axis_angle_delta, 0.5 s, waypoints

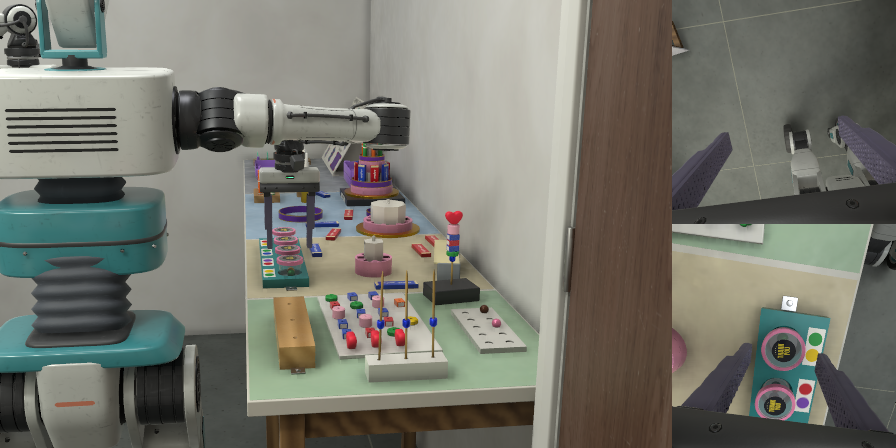R 349 -378 90, 0 1 -100, 0 100 1, 76. L 406 172 312, 0 0 -100, 0 -100 0, 128. Base. Camera -1341 -281 556, 96 -11 -24, -12 -99 0

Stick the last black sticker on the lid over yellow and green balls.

right position: 0.0 -0.1 -2.8; rotation: -0.94 -0.35 -0.01 0.9
base: 0.0 0.0 0.0
